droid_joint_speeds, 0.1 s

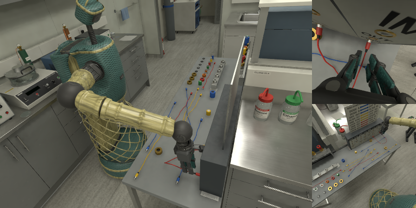R joints 128 56 30 77 -64 -64 14, 818 -633 91, 11 -1 -99, -15 -99 -1, 23. Torso joints 614. Camera 915 -1163 875, -30 74 -60, 95 28 -12

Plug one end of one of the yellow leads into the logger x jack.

[0.42, 0.19, -0.19, 0.70, -0.36, -0.04, 1.14, 0.59, 0.003]
